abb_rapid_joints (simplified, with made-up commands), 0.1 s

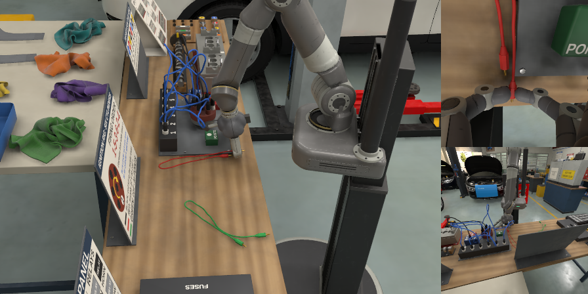R joints -16 25 -16 139 -13 32 73, 356 -34 18, -18 -15 -97, 25 -96 11, 5, tips 0 -18 158, 30 116 164, 0 10 160, -30 116 164. Torso joints 812. Base. Camera 198 1501 1171, 11 -79 -60, -99 -17 3
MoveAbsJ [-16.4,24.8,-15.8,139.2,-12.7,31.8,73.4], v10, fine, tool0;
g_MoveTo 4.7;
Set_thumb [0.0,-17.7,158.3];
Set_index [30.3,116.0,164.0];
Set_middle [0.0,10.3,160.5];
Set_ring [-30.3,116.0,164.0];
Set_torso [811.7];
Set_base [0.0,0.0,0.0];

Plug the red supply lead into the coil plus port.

MoveAbsJ [-16.9,23.1,-16.2,139.2,-13.5,33.8,73.0], v80, fine, tool0;
g_MoveTo 0.0;
Set_thumb [0.0,-11.2,154.8];
Set_index [30.3,112.8,166.3];
Set_middle [0.0,0.8,154.9];
Set_ring [-30.3,113.2,166.1];
Set_base [-0.1,0.0,0.0];
